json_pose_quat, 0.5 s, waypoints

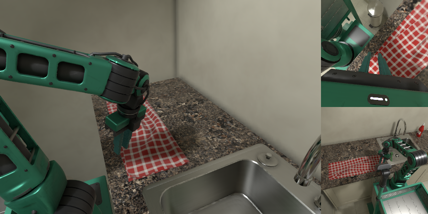R 438 94 989, -22 22 -95, 85 53 -8, 27. Camera 396 -430 1444, 30 81 -51, 92 -38 -5
{"arm": {"position": [0.438, 0.094, 0.989], "rotation": [0.150, -0.484, -0.861, -0.041], "gripper": 0.027}}

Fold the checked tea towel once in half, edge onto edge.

{"arm": {"position": [0.444, 0.238, 0.993], "rotation": [0.105, -0.649, -0.753, -0.033], "gripper": 0.032}}
